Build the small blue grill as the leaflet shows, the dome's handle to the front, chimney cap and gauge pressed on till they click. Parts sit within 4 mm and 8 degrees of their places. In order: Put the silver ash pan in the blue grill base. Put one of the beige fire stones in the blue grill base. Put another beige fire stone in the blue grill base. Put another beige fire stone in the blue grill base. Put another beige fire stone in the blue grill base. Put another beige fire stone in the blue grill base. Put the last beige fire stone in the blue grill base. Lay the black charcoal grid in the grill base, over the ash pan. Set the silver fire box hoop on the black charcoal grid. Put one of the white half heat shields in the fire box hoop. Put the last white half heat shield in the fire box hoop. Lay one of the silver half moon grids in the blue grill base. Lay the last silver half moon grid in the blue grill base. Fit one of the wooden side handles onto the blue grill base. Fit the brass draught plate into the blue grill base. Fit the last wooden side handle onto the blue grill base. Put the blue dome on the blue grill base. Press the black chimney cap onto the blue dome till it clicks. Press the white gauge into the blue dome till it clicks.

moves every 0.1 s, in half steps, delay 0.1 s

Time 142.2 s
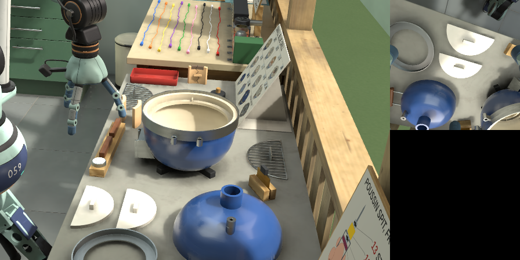C528 R446654551500600499526501596142t500418647i571541647m429541647e381549591

hold
B505502504
B516506516
B531512530
B542517542
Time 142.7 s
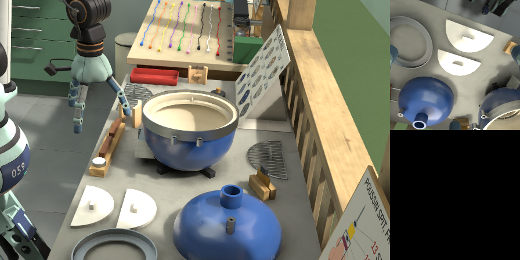C528 R451654554500600499523500597142t500418647i571541647m429541647e384549591

B548519547
B548519547
B542516541
B530512530
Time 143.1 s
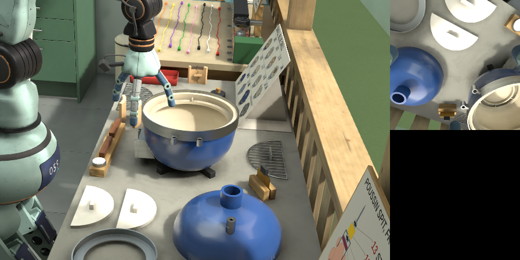C528 R479655569500600499510501600142t500418647i571541647m429541647e405549596

B514506515
hold
hold
hold
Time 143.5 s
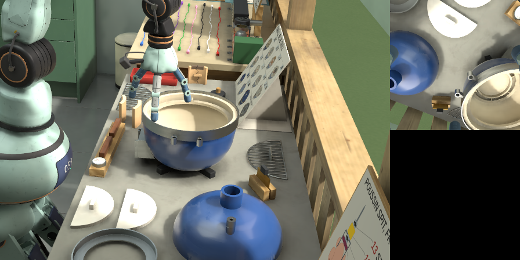C528 R486654574500600499505501600142t500418647i571541647m429541647e414549599

hold
hold
hold
hold
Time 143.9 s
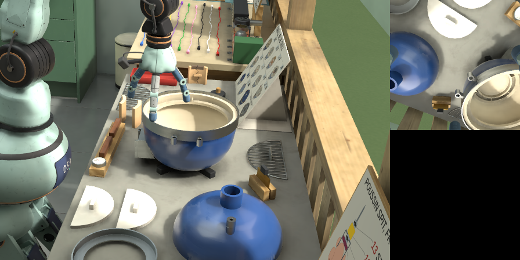C528 R486654574500600499506501600142t500418647i571541647m429541647e413549599

R499476506t500508500i493496500m507496500
R502452520t500512500i490494500m510494500
R500442545t500511500i490494500m510494500
R501444571t500509499i491495499m509495499
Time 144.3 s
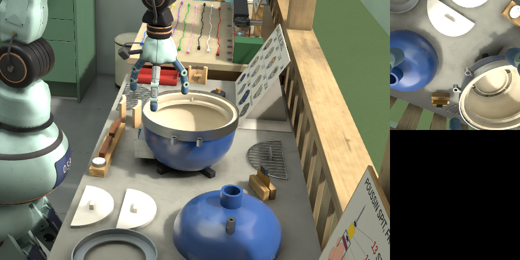C528 R486648577500600499506501600129t500427647i563536647m437536647e411548600

R503470589t500506500i491495500m509495500
R503498603t500505500i490495500m510495500
R505524611t500505500i490494500m510494500
R505540621t500507500i490494500m510494500
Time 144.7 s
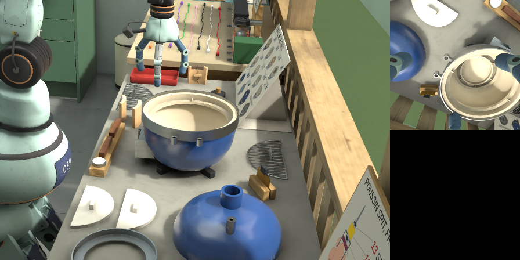C528 R487643598500600498506502600107t500435647i552530647m448530647e405548600

R503548626t500508500i490494500m510494500
R504548628t500508500i490494500m510494500
R505548625t500508500i490494500m510494500
R505548625t500508500i490494500m510494500
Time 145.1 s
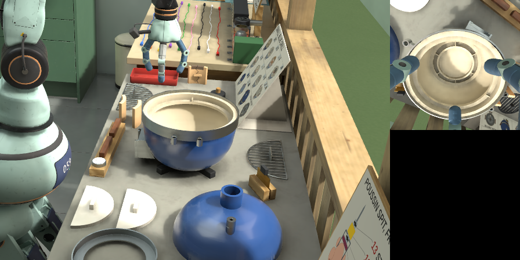C528 R488653625500600498505502600083t500445647i540523647m460523647e413549601

R504548629t500509500i489494500m511494500
R504548628t500511500i489494500m511494500
R504550629t500512500i489494500m511494500
R506550629t500512500i494496500m506496500
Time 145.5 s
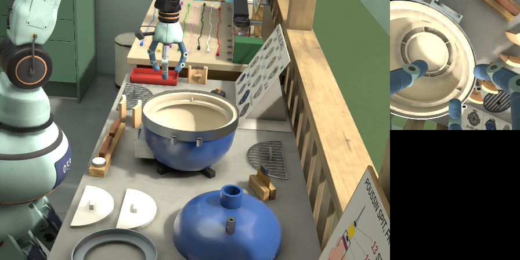C528 R489663653500600498505502600056t500456647i528516647m472516647e426552610

R506548627t500512500i495497500m505497500
R504550629t500513500i496498500m504498500
R504550629t500503499i495497498m505497498
R506550627t500513495i481489491m519489491
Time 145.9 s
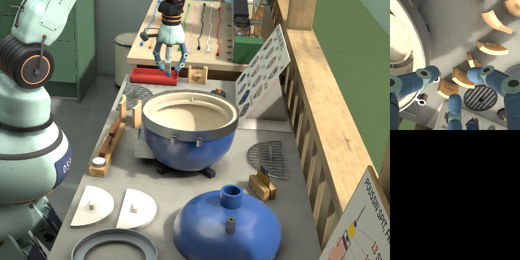C528 R490673681500600498505502600036t500471647i522513647m478513647e438561627

R506558619t500504499i495497498m505497498
R505570613t500516495i485491492m515491492
R505578611t500498503i510506505m490506505
R504582609
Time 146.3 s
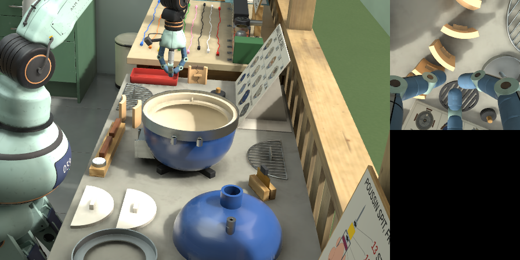C528 R492687706500600498505502600010t500482643i509505641m491505641e446575646

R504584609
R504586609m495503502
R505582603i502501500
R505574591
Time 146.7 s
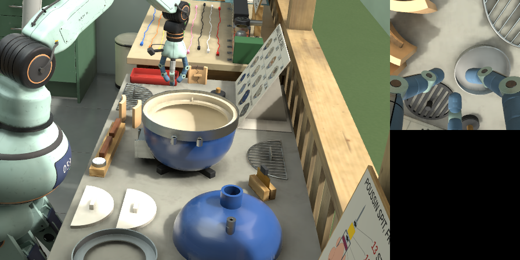C528 R492704730500600498505502600031t500476647i521512647m480512647e450596664

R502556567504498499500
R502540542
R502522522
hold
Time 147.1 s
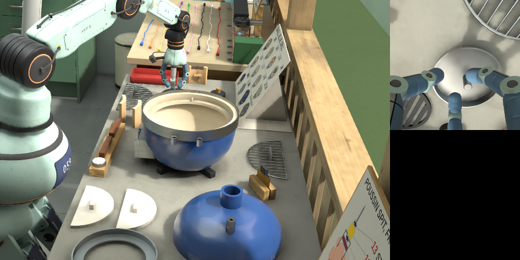C528 R493715743500600499505501600031t500476647i521512647m480512647e451617674

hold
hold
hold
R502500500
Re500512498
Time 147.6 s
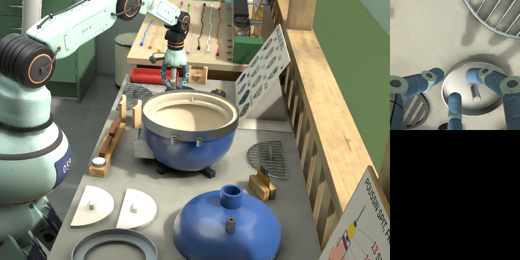C528 R493715743500600500505500600031t500476647i521512647m480512647e450618675

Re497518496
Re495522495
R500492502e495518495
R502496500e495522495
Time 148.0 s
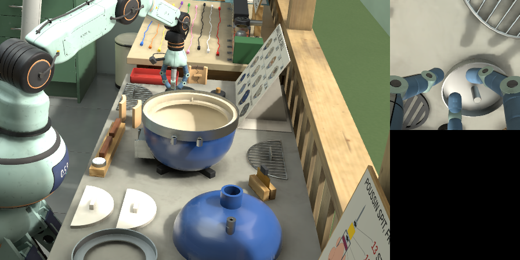C528 R493715743500600500505500600031t500476647i521512647m480512647e450621674

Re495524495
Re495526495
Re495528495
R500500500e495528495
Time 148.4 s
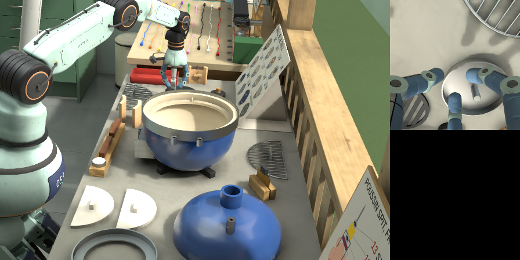C528 R493715743500600500505500600031t500476647i521512647m480512647e449626673

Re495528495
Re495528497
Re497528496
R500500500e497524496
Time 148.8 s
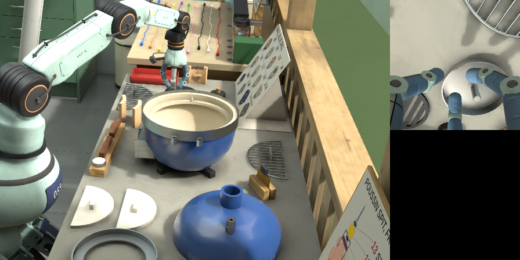C528 R493715743500600500505500600031t500476647i521512647m480512647e447632671

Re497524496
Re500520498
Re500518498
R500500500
